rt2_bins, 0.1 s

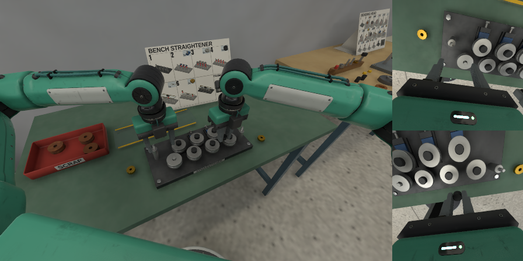R 499 -9 128, 0 1 -100, 60 -80 -1, 20. L 426 185 129, 0 0 -100, 60 -80 0, 62. Camera 135 14 525, 68 13 -72, 19 -98 0

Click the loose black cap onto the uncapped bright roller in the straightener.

0 120 145 125 128 128 128 237 127 146 131 128 128 128 111
